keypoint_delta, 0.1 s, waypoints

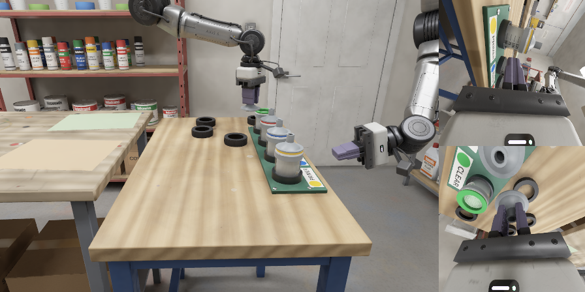R 98 208 909, 0 100 0, -59 0 -81, 17. L 289 278 640, -97 25 -3, -25 -97 -1, 0. Base. Camera 1210, 0 37 93, 100 0 0

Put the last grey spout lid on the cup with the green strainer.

R520493524497501496503501505 L500500500500496500502504500 B500500500
